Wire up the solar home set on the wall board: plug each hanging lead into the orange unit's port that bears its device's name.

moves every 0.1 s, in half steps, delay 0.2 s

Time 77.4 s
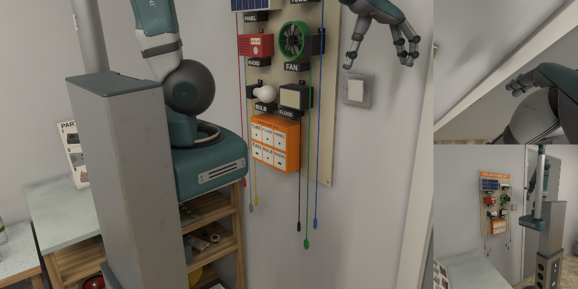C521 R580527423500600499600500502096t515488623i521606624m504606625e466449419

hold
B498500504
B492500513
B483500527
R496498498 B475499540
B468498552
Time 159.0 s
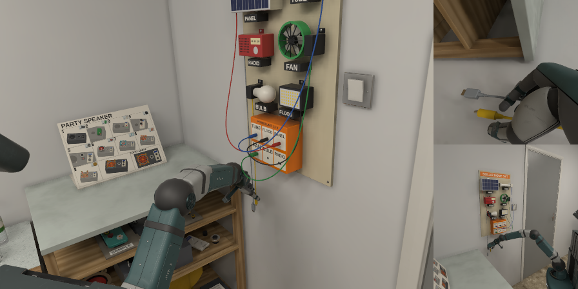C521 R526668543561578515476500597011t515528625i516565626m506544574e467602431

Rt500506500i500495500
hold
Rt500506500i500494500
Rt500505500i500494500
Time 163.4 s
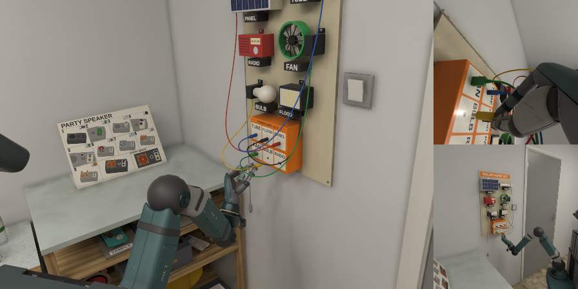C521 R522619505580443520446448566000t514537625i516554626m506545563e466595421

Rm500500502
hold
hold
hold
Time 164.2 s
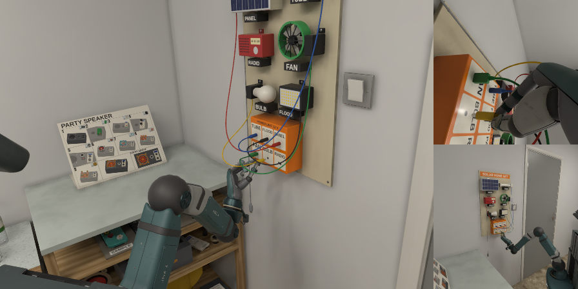C521 R523617507580443520446448566000t514538625i516555626m506544566e466595421

R508500506
R508498506502498502500
R508498506
R508500504
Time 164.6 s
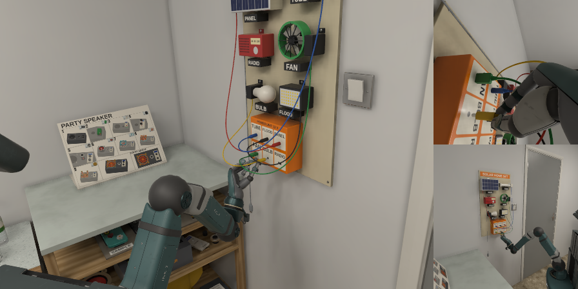C521 R525617508580444520446447565000t514538625i516555626m506544566e467595422

R508502506
R510502506
Ri502491497m500500501
Rt502509498i502490497
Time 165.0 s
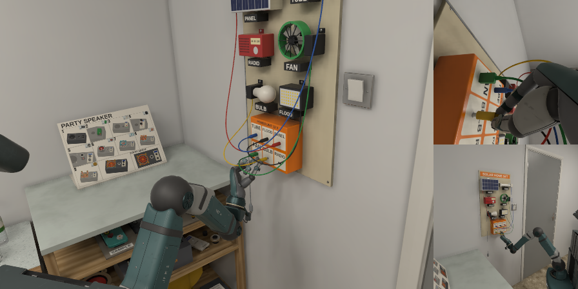C521 R526617509580444520446446565000t514538625i516555626m506544566e468596422

Rt502510497i502489496m500500499
Rt502511497i501488496m500500498
Rt502512496i502487495m500500497
Rt502513496i502486495
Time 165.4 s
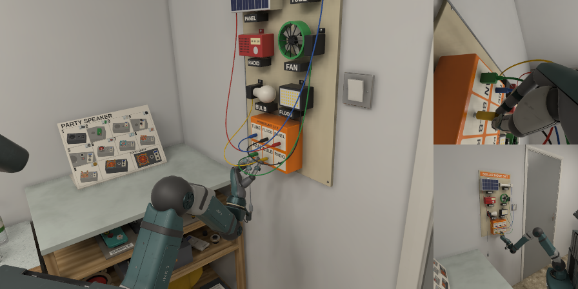C521 R527617509580444520446446565000t514538625i516555626m506544566e468596423

R504500502t503513496m500501498
R508502504
R510504506500500502500
R514504506
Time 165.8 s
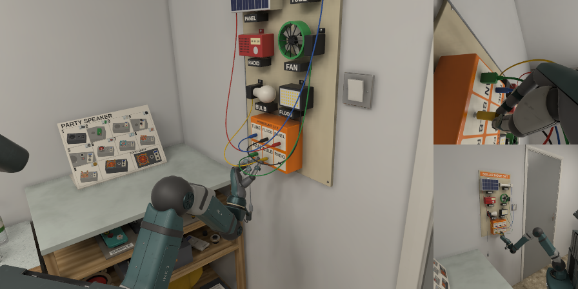C521 R527617509580444520446446565000t513539625i516555626m506545563e468597423

R516504508
R518504508
R516504508
R514504506
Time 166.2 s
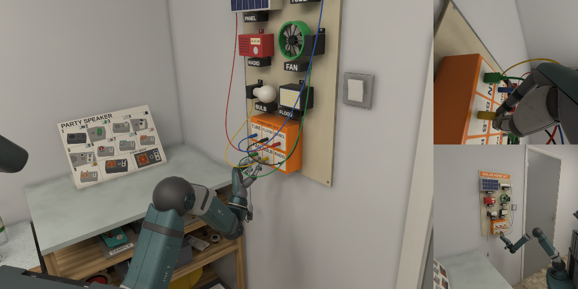C521 R528617510580444520446445564000t513539625i516555626m506545563e469597424

R512504504
R504500502
R496496498
R496496498
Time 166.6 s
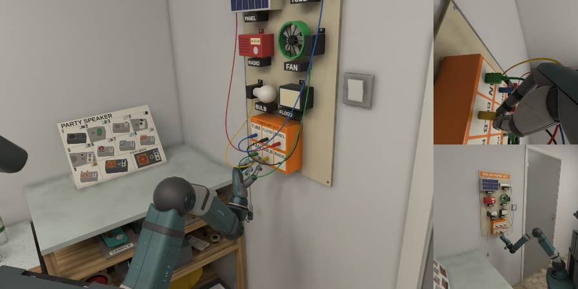C521 R528618510580444520446445564000t513539625i516556627m506545563e469598424

R498498498500500500500
Rt502509497i502489497
Rt501507498i501492498m500499501
Rm500499502
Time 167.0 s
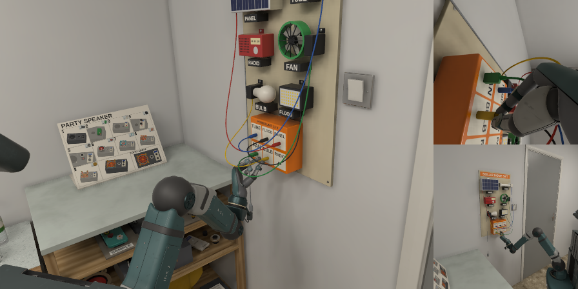C521 R528617510580444520446446564000t514539625i516555626m506545563e468597423

Rt501502499i500498499m500499504
Rt501492500i499509500m500499507
Rt501486499i499519500m500499508
Rt501486499i499517498m500500506
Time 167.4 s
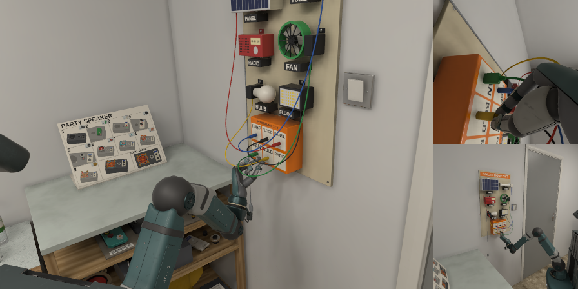C521 R528617510580444520446446564000t514537625i516555626m506544566e468597423

Ri500510498m500500502
Rt500496500i500502499m500500502
hold
hold
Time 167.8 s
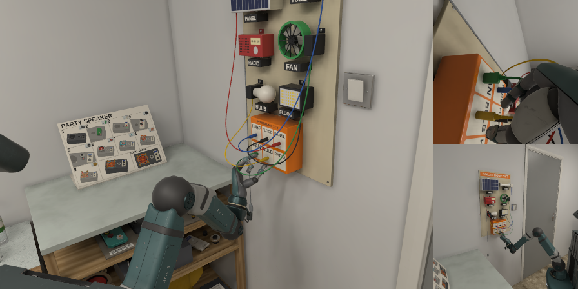C521 R528617509580444520446446564020t515523624i515571625m506543573e468597423

R498500500
hold
R494506498
R490516498500498500500
R484528496
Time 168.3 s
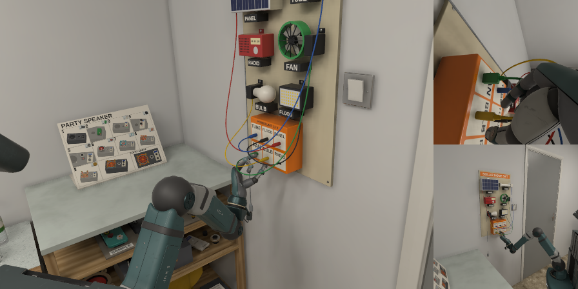C521 R527617509580444520446446564020t515522625i515571625m506543574e468597423

R480536496500496500500
R480552494500494502500
R482566492496492508500
R488580490492484520500
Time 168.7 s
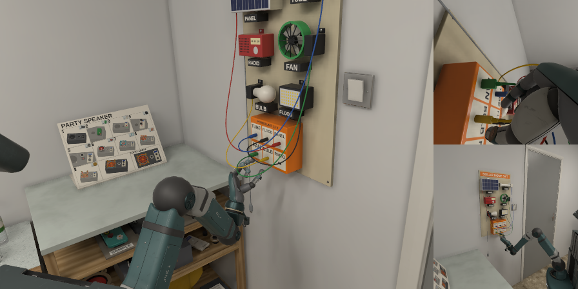C521 R524622509580444521445446563020t515522625i515571625m506543574e468598425

R496584490489476534500
R508576494487474544500
R516560498485476550500
R522546502485478552500
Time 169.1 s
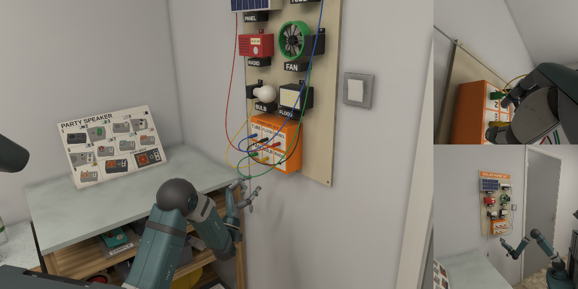C521 R522639508584457533446441560020t515522625i515571625m506543574e469600428

R524536506487480552500
R524530512487484554500
R522528514487486554500
R518526516487488556500
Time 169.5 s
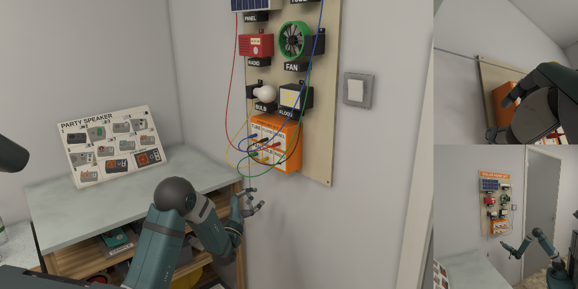C521 R526652509586498551463428559020t515522625i515571625m506543574e468595421

R516526518487492556500
R514524520487494556500
R512522524489496556500
R511522528489498556500
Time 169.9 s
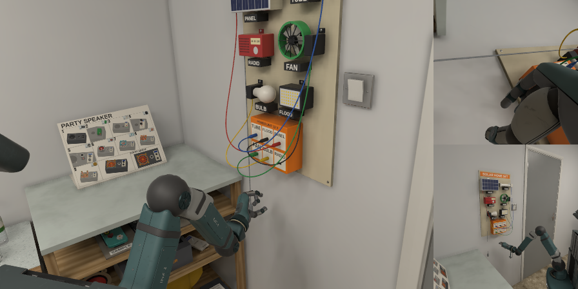C521 R530659513575535556489424563020t515522625i515571625m506543574e466592415

R509524530487500556500
R507524532487504556500
R503522534487506556500
R499522536487508556500
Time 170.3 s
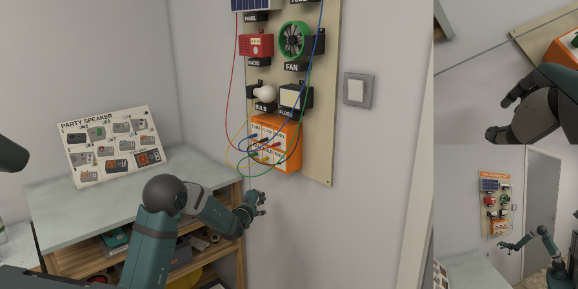C521 R531665519553566552519430569020t515522625i515571625m506543574e465591414

R497524536487510554500
R495524538487512554500
R493522542485516554500
R489520544483518552500
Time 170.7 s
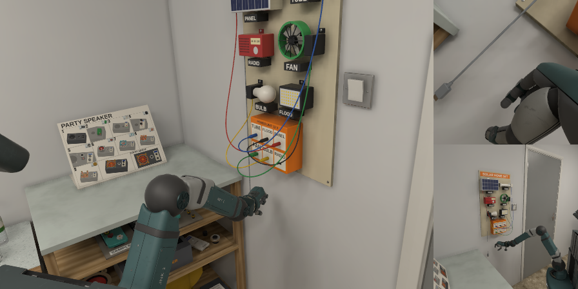C521 R530670525529585544545447572020t515522625i515571625m506543574e466592417

R485518544483518550500
R485514538485520542500
R487508532487518536500
R489504526489514526500
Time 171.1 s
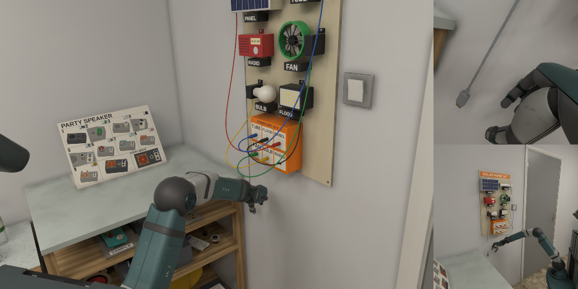C521 R527675535495595531571481568020t515522625i515571625m506543574e470600426

R490502518490510518500
R494502510
hold
R500500500500500500500
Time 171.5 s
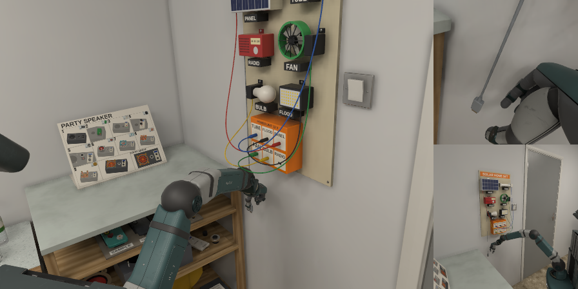C521 R524676539481595525578500562020t515522625i515571625m506543574e472604431

hold
hold
hold
hold
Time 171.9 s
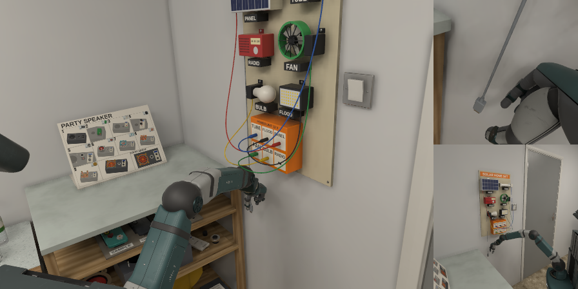C521 R524676540481595525578500562020t515522625i515571625m506543574e472605431

hold
R502508506
R504518516
R501530528
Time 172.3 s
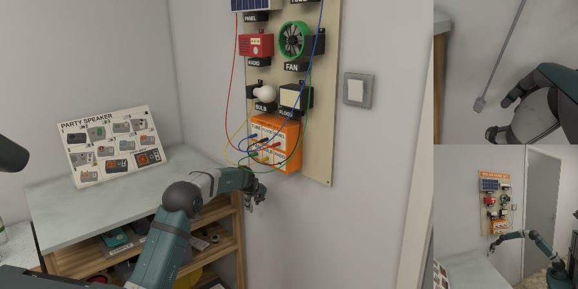C521 R524676540481595525578500562020t515522625i515571625m506543574e472604431

R493532534500498500500
R487526530500496500500
R484516524
R486506516502498500500
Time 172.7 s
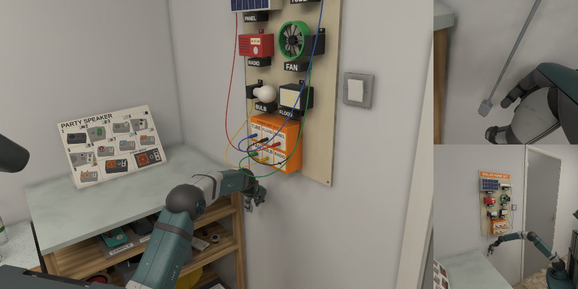C521 R524681544480595524578500563020t515522625i515571625m506543574e473609436

R490504512500498500500
hold
R498500502
hold
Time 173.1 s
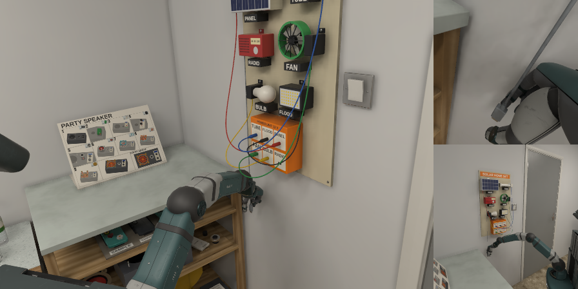C521 R521684548479595524577500564020t515522625i515571625m506543574e473612438

hold
Rt500507500i500496500
hold
Rt500506500i500496500
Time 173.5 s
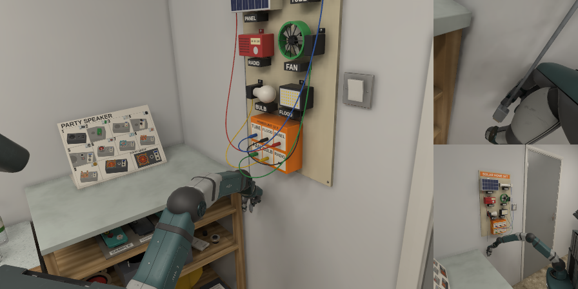C521 R521684549479595524576500564020t515522625i515571625m506543574e473612439

Rt500505500i500496500
Rt500504500i500496500
Rt500504500i500496500
Rt500505500i500496500
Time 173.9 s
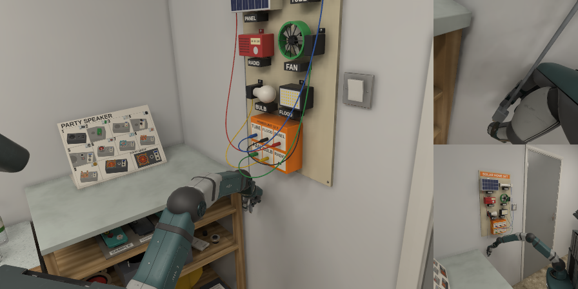C521 R521684549479595524576500564011t515529625i515567625m506543574e473612439

Rt500505500i500496500
Rt499505500i500495500
Rt499505500i500495500
Rt500505500i501495500
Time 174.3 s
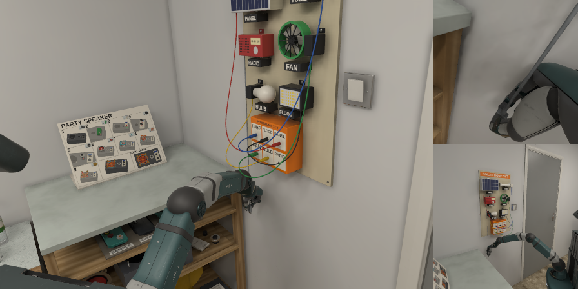C521 R521684549479595524576500564002t516536625i516561625m506543574e473612439

Rt501505498i501496498m500500499
Rt502512495i502489495m500500497
Rt502518492i503482492
Rt502519492i503482493m500500497
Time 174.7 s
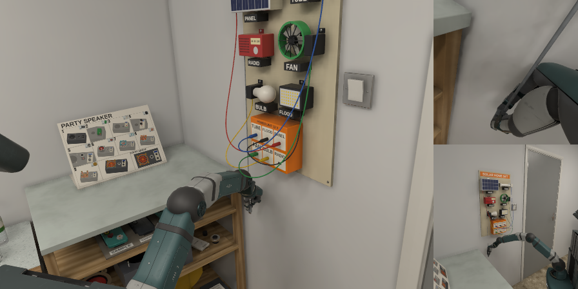C521 R521684549479595524576500564000t515538625i516559625m506543574e473612439

Rm500500497
Rm500500497
Rt503517493m500500497
Rm500500497
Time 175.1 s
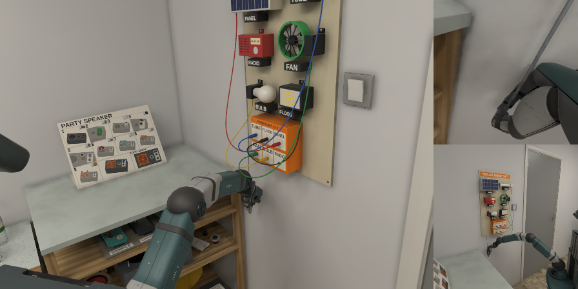C521 R521684549479595524576500564000t515539624i516558625m507544571e473612439

hold
Rm500500497
hold
Rm500500497
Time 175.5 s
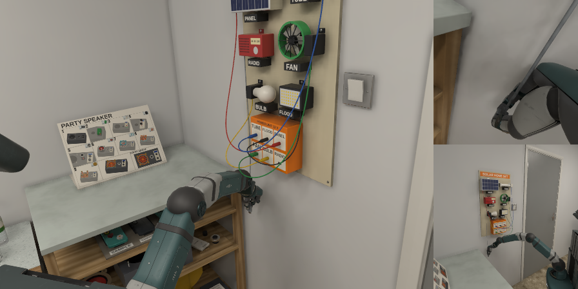C521 R521684549479595524576500564000t515539624i516558625m507544566e473612439

R500498500502500498500
R500492490506498494500
R501482474512498490500m500501499
R503470458518498484500
R505464446524496478500
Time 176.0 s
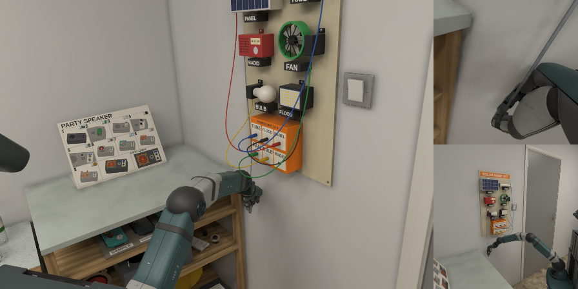C521 R521683548481595525576498565000t515539624i516558625m507544564e472611438

R505456432527496471500
R502450424531496467500
R502448422533498463500
R502450424533498463500
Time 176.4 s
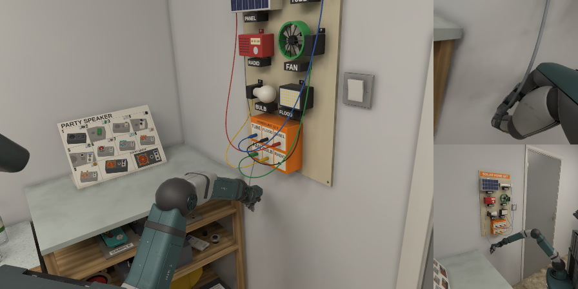C521 R522676538495591540572476565000t515539624i516558625m507545563e468598426

R501450428531500463500
R499450428531502463500
R499450430531504463500
R499450434531504461500
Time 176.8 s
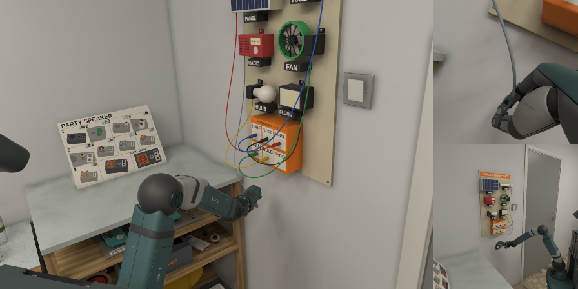C521 R523664522517577561561443555000t515539624i516558625m507545563e463589412

R499448436531506461500
R499448438531508461500
R501444442531508461500
R505442448531510463500
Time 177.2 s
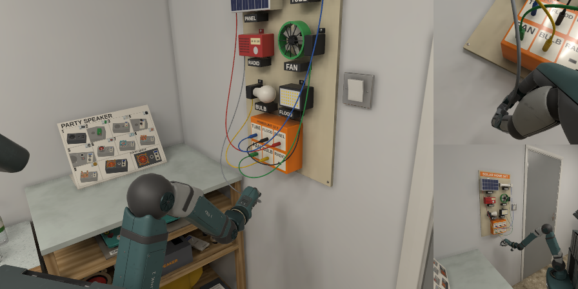C521 R523652508538554575543418538000t515539624i516558625m507545563e460585404

R511434456531510463500
R517428462531512463500
R526426475527512467500
R532428491522510476500
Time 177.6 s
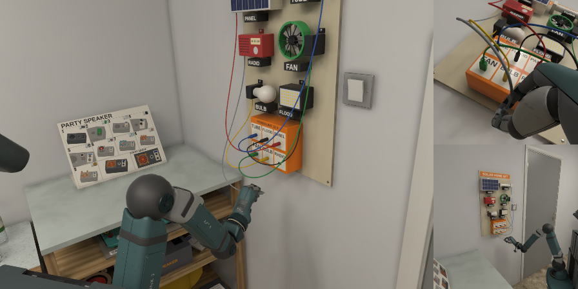C521 R524639497554524581520403516000t515539624i516558625m507545563e460585403

R534436501516508484500
R532448507510506490500
R526462511
R520474512502502498500
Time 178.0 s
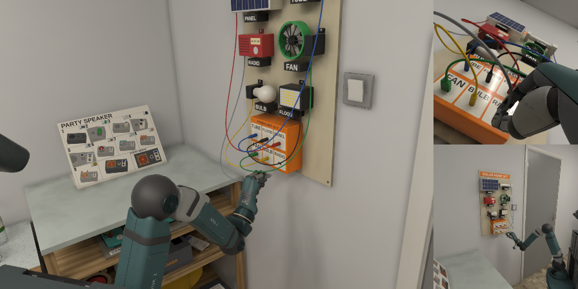C521 R530623494562501579502400500000t515539624i516558625m507545563e463586404

R512486506
hold
hold
hold
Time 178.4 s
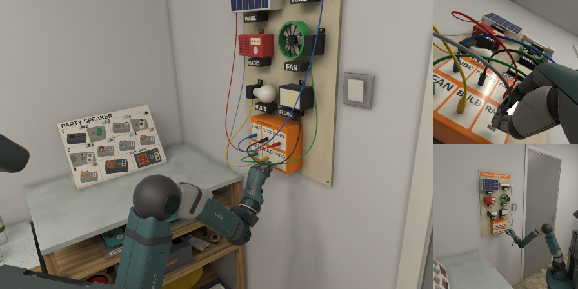C521 R535617496563497577499400497000t515539624i516558625m507545563e463586404

hold
hold
R504500504504500500500
R508502506506498498500
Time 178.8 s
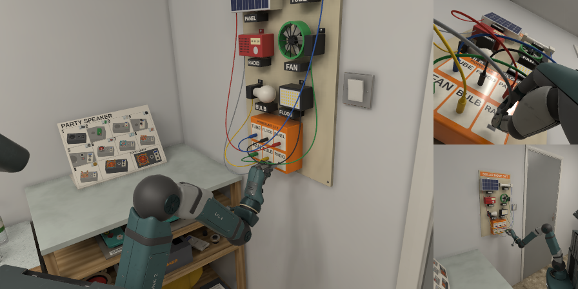C521 R535617496563497577499400497000t515539624i516558625m507545563e463586404

R510504508508498498500
R508502506508498498500
R506500506506498498500
R508500506
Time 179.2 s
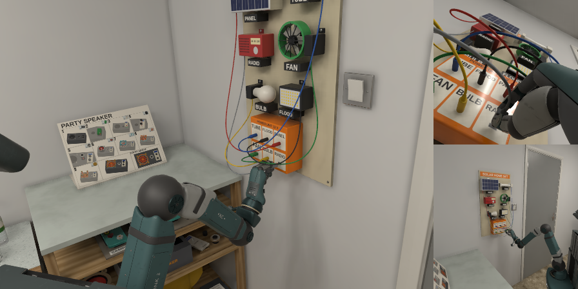C521 R536617497562494578498400494000t515539624i516558625m507545563e465587406

R508500506
R510502506
R508502504500500500500
hold
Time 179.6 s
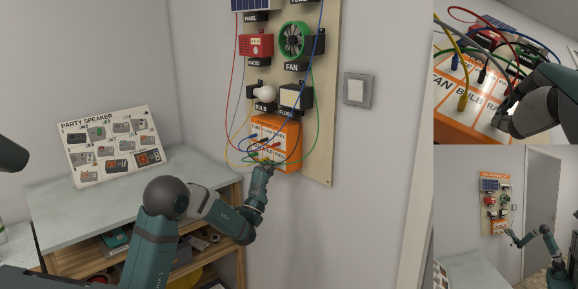C521 R537617498562491578498400491000t516540624i516559625m507545563e467589408

R506500504
hold
hold
hold
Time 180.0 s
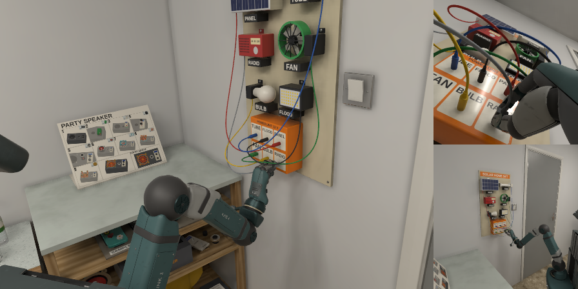C521 R538617498562491578498400491000t516540624i516559625m507545563e468589409

hold
hold
hold
R508502504t503527487i505472486
R510502506t505537479i508463478
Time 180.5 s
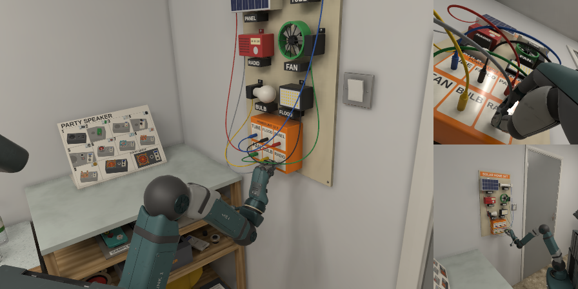C521 R538617498562491578498400491000t516540624i516559625m507545563e468589409

R510502506t505537478i508463477
R512504508t505537478
R514504510
R518506512i508462477
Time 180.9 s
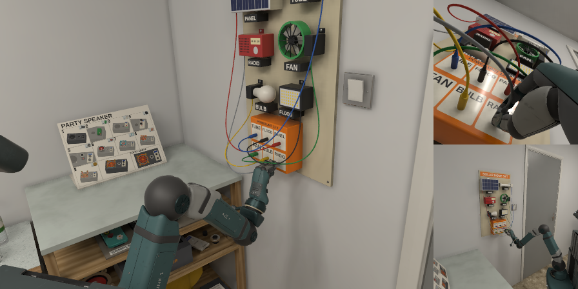C521 R538617498562491578497400490000t516541623i516559625m507545563e468589409

R520508514500500502500
R522508516
R518508514
hold
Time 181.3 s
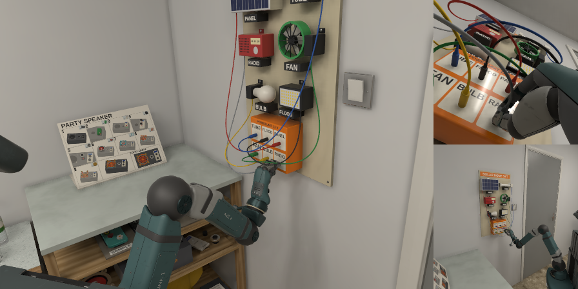C521 R539617499562490578498401490000t516541623i516559625m507545563e469590410

R518508514
hold
hold
R506504506
R496500498
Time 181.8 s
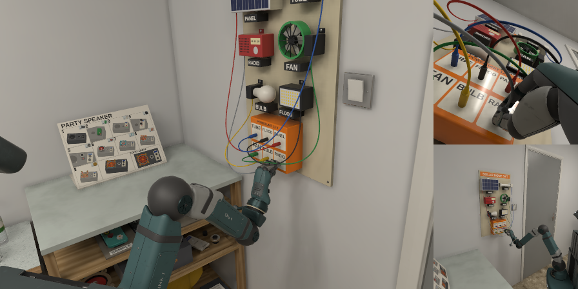C521 R539617499562490578497401489000t516542623i516559625m507545563e470590410

R496500498
hold
hold
Rt505533482i507465480m500500501
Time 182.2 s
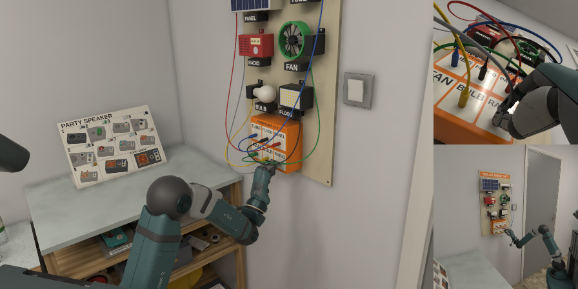C521 R539617499562491578498401490000t516541623i516559625m507545563e468590409

Rt502513494i503482492m500498503
Rt500490500i500504499m500500506
Rt500481501i499512500m500499507
Rt500480501i499514500
R498498498500500500500t500487501i499511501m500500502
Rt499496501i499503501m499500504
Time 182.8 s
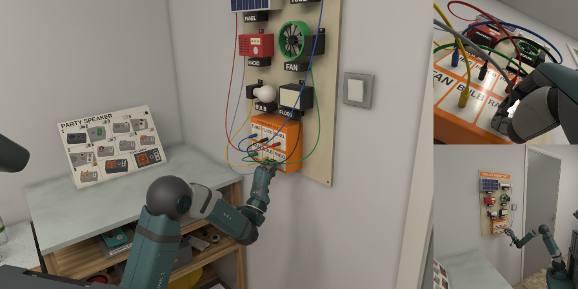C521 R539618499562491578498400490005t516533623i516563624m507544569e468590409

Rt500501500
Ri500498500
Rt500501500
R502500496
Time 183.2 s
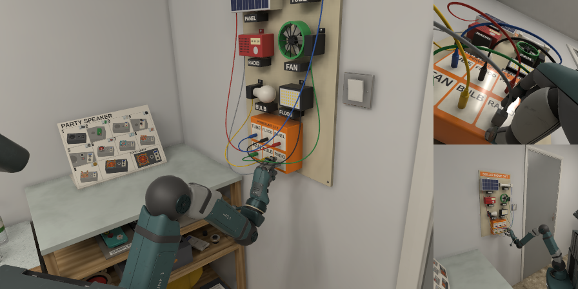C521 R539617499562491578498400490022t515521624i515573626m506543573e468589409

R506500490500502500500
R508502484500504500500
R508508478500504500500
R501522474
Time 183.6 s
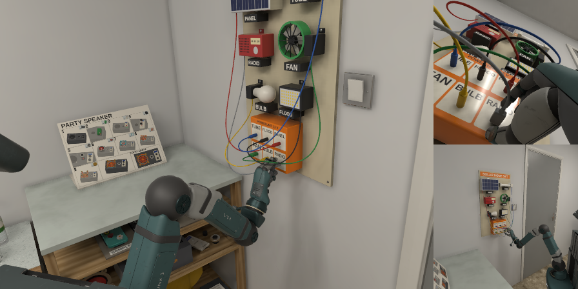C521 R539617497562491578498400490020t515522624i515572625m506543574e468589408

R489538470
R479556472496500502500
R475570474492500506500
R472580479488498512500
